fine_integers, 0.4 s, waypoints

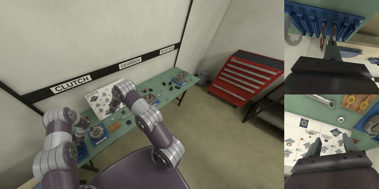R 583 -48 170, 44 11 -89, -60 78 -20, 69. L 455 312 96, -12 60 -79, -98 -18 1, 3. Base. Camera 15 -37 892, 61 -32 -72, -47 -88 0
58340,-4763,17034,-9183,25050,-637,6900,45451,31202,9591,-20221,16981,7046,283,0,0,0

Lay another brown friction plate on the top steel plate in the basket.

58341,-4776,17031,-9181,25049,-639,6900,45464,30889,12809,-20255,16927,6799,0,9,8,-3
